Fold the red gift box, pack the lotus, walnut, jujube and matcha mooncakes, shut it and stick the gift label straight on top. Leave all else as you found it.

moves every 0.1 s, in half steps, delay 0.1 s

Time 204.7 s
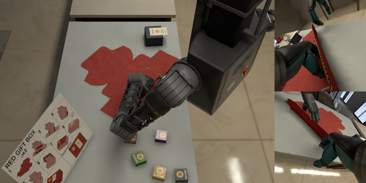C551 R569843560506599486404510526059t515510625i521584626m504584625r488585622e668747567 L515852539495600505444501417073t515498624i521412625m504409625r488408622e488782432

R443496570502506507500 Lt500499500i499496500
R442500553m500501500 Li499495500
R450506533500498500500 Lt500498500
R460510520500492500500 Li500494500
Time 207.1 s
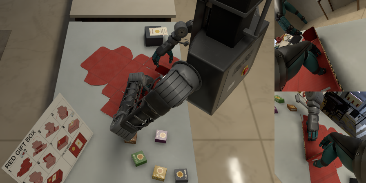C551 R538827570506600494405504469060t515509625i521585626m504585625r488585622e643751585 L515852540494600505445501417057t514485624i521412625m504413625r488408622e488782432

R484488556492492520500 Lt501508500
R492496520 Li500498500
Lt501507500i500497500m500499500
Lt501508500i500497500
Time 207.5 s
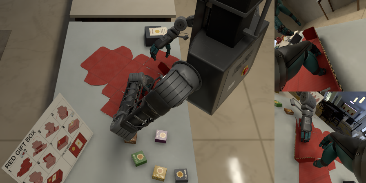C551 R535825579496599491406493466060t515509625i521585626m504585625r488585622e643750585 L516852540494600505444501417059t514486624i521413625m504411625r488408622e488782432

hold
Lt501508500i500497500
Lt501508501
R501502496
Lm500499500
hold
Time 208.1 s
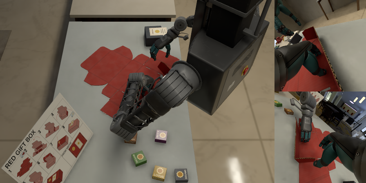C551 R535825579496599491406493466060t515509625i521585626m504585625r488585622e643750585 L516852540494600505444501417062t514489624i521413625m504410625r488408622e488782433

hold
Rt500499500i500501500m500499500
Rt500495500i499506500m500489498r500493499
Rt499487500i496514500m501468479r500472488
Rt500482499i495516499m501463461r501460469
